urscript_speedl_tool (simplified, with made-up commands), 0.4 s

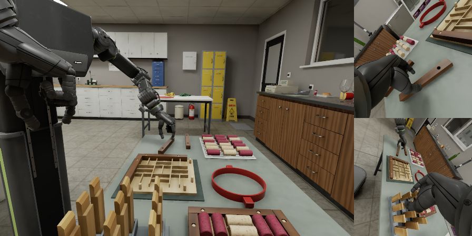R -182 59 254, 0 100 0, 64 0 77, 15, tips 12 20 104, 13 60 105, 5 36 62, -9 34 55, -18 32 50. L -40 253 774, 0 100 0, -97 0 25, 18, tips 13 -18 104, 13 -61 105, 5 -37 63, -8 -34 56, -18 -33 50. Base. Camera 301, 0 21 98, 100 -2 0

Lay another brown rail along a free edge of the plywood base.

right: speedl(in_tool([0.000, 0.000, 0.000, 0.00, 0.00, 0.00]), a=5)
right: rq_move(206)
right: set_thumb([0.000, 0.000, 0.000])
right: set_index([0.000, 0.000, 0.000])
right: set_middle([0.000, 0.000, 0.000])
right: set_ring([0.000, 0.000, 0.000])
right: set_little([0.000, 0.000, 0.000])
left: speedl(in_tool([0.000, -0.001, 0.054, 0.00, 0.00, 0.00]), a=5)
left: rq_move(220)
left: set_thumb([0.000, -0.013, 0.000])
left: set_index([0.000, 0.018, 0.000])
left: set_middle([0.000, 0.000, 0.000])
left: set_ring([0.000, 0.000, 0.000])
left: set_little([0.000, 0.000, 0.000])
set_base([0.000, 0.000, 0.000])
